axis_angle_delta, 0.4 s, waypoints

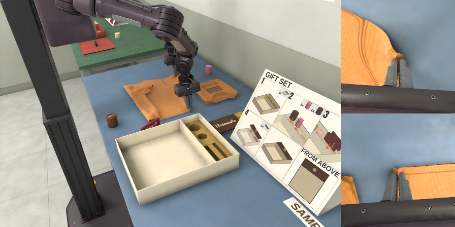R 468 -164 22, 3 0 -100, -100 1 -3, 4. L 546 153 43, 3 1 -100, 100 -2 3, 3. Base. Camera 3 -1191 706, 28 79 -54, 92 -39 -9

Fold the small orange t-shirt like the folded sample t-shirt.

right position: -0.4 0.1 1.0; rotation: 0.01 -1.00 0.01 2.9; gripper: 0.0
left position: -1.5 0.0 3.1; rotation: 0.03 0.99 -0.10 1.4; gripper: 0.0
base: 0.0 0.0 0.0
